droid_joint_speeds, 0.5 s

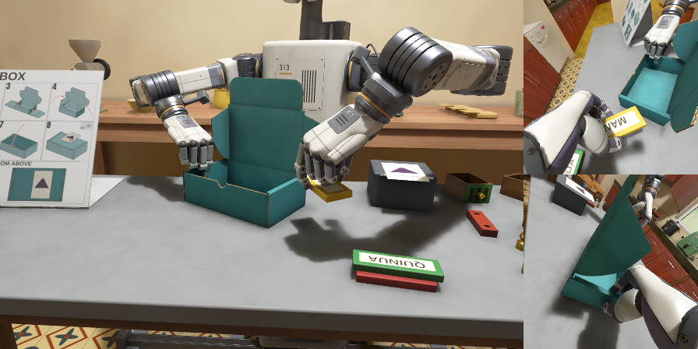R joints 77 35 -77 91 95 -55 -22, 574 -29 46, 3 10 -99, 29 95 11, 0, tips 16 35 124, 17 54 126, 7 45 63, -10 43 56, -22 41 51. L joints 93 48 -91 68 122 -72 -21, 618 261 101, -33 -19 -92, -71 69 12, 27, tips 15 -17 125, 15 -72 125, 6 -45 62, -10 -43 56, -22 -42 51. Torso joints 579. Base. Camera 1151 444 287, -83 -46 -31, -49 87 1

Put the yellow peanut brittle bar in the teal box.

[0.00, 0.00, 0.00, 0.00, 0.00, 0.00, 0.00, 1.00, 0.000, 0.000, 0.000, 0.000, 0.000, 0.000, 0.000, 0.000, 0.000, 0.000, 0.000, 0.000, 0.000, 0.000, 0.000, 0.13, -0.28, -0.15, 0.32, -0.20, 0.27, 0.76, 0.88, 0.000, 0.000, 0.000, 0.000, 0.000, 0.000, 0.000, 0.000, 0.000, 0.000, 0.000, 0.000, 0.000, 0.000, 0.000, -0.001, 0.000, 0.000, 0.000]
